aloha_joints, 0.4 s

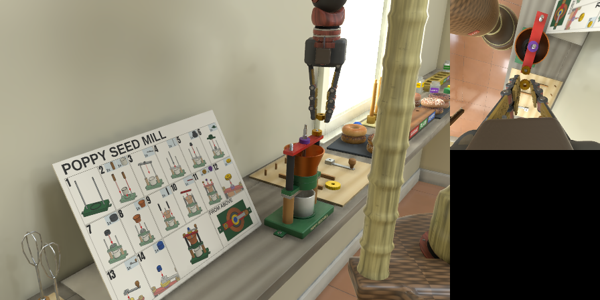R joints -26 -6 28 103 -1 54 -136, 453 207 262, 2 -1 -100, 29 96 0, 22. Torso joints 249. Base. Camera -594 388 564, 93 5 -36, 5 -100 -1
[-0.462, -0.099, 0.486, 1.793, -0.017, 0.947, -2.375, 0.17, 0.249, 0.000, 0.000, 0.000]

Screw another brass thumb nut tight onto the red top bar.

[-0.602, -0.181, 0.453, 1.838, -0.010, 1.028, -2.611, 0.10, 0.249, 0.000, 0.000, 0.000]
